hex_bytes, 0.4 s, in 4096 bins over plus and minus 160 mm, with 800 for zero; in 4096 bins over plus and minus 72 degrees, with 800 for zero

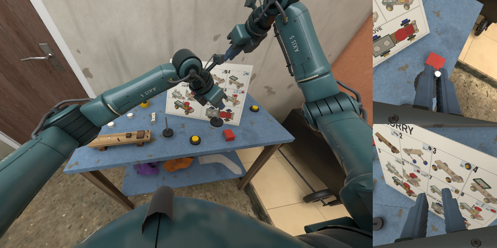R 166 142 534, -28 77 58, 90 0 44, 20. L 124 261 378, 59 75 30, 45 0 -89, 6. Base. Head -9 43. Camera 468, 0 69 73, 100 0 0

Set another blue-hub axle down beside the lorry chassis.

7A99817B27B5804860D1992461D32E800800800FFF800800800800800
